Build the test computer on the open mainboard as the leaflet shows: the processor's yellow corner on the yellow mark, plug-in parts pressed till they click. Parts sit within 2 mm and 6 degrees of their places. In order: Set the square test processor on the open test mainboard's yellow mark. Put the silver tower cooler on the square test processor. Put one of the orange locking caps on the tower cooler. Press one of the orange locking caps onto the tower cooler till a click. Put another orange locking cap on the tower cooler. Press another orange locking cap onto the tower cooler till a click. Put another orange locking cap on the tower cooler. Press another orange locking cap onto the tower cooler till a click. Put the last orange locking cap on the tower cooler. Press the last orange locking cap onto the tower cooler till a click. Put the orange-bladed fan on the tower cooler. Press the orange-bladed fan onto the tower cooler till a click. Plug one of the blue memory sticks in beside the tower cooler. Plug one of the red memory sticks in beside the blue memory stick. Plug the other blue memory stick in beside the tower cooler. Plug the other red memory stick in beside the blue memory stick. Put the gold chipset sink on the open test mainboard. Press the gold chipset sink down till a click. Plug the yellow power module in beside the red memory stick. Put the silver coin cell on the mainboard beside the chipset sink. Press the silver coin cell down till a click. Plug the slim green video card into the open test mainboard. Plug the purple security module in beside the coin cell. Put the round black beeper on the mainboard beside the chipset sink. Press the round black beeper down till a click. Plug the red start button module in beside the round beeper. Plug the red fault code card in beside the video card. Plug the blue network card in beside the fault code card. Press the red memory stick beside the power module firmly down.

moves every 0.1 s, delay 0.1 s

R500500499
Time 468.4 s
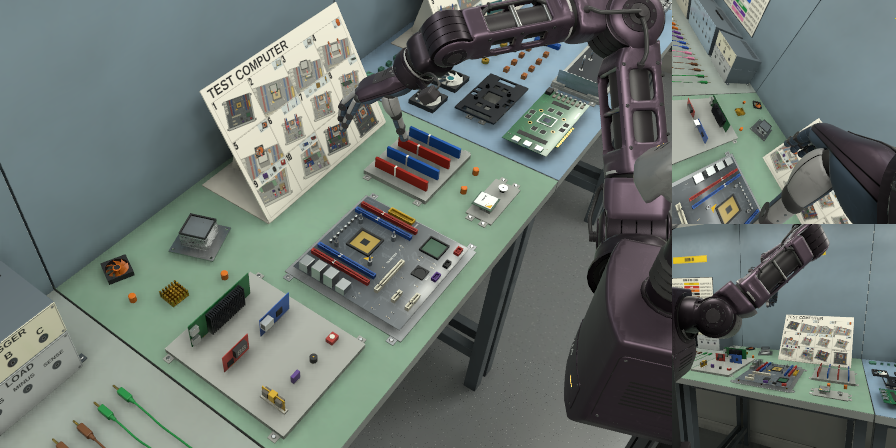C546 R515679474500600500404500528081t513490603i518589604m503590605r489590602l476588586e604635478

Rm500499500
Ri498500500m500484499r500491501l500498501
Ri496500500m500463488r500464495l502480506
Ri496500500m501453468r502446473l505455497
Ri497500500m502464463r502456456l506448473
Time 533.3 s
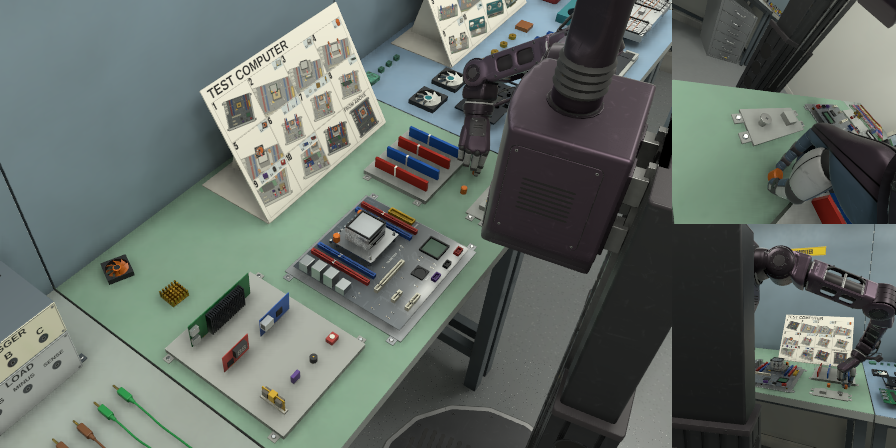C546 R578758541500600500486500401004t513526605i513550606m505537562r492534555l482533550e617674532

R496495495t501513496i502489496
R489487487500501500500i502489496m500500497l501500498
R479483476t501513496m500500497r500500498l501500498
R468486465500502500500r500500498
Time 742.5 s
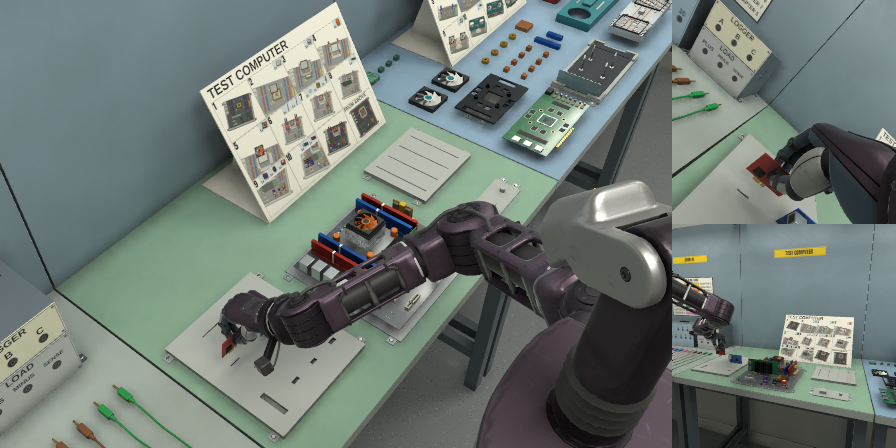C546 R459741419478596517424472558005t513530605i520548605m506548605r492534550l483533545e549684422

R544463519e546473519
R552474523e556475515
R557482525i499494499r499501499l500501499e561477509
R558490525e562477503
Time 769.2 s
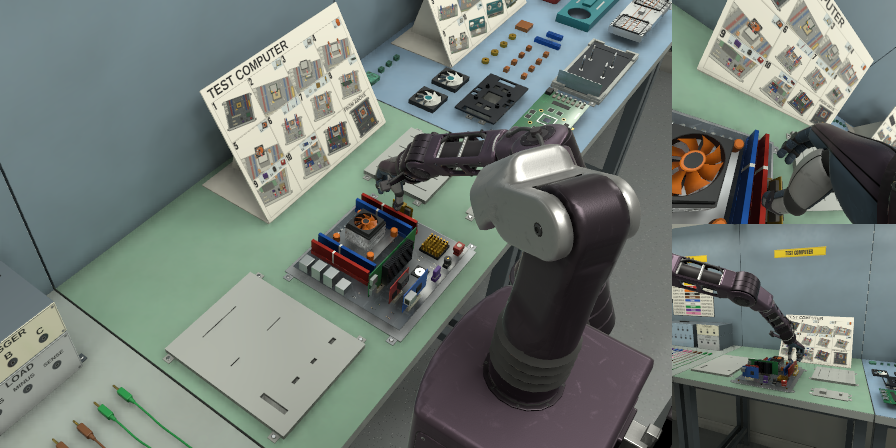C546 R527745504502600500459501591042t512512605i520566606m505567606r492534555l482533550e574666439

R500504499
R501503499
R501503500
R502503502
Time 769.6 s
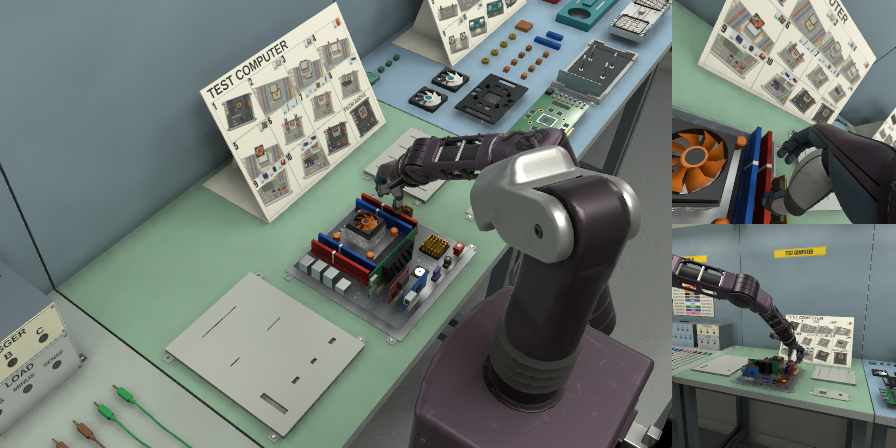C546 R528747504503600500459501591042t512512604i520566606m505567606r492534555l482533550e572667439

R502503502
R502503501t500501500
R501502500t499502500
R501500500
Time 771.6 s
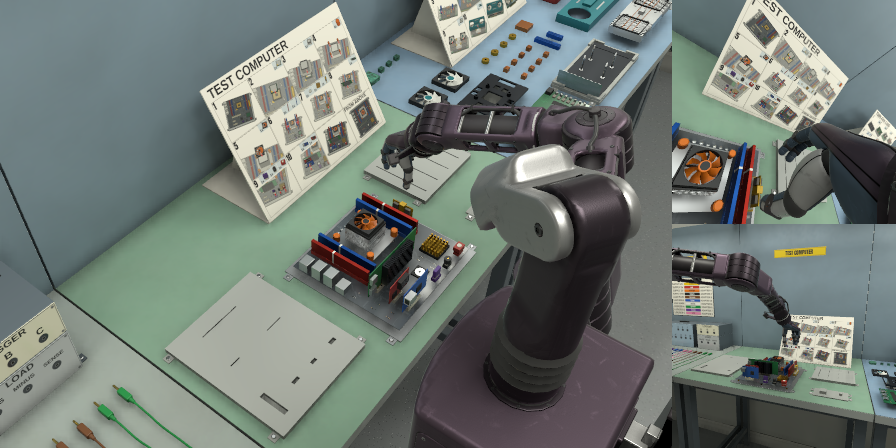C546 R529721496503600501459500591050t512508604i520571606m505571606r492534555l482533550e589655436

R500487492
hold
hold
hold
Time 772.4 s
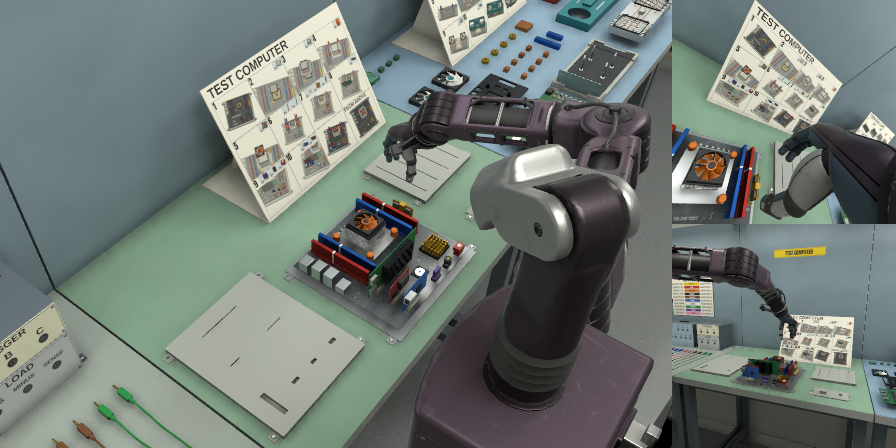C546 R530715493502600500459501591050t512508604i520571606m505571606r492534555l482533550e593653434

hold
hold
hold
hold
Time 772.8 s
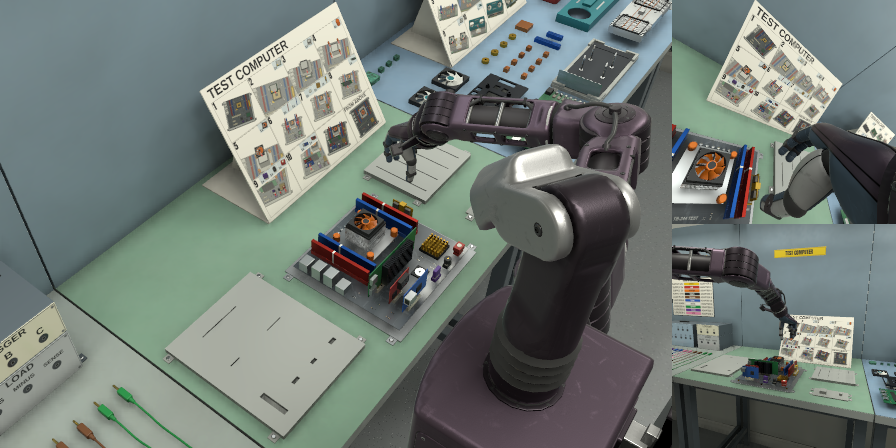C546 R530715493502600500459501591050t512508604i520571606m505571606r492534555l482533550e593653434

done
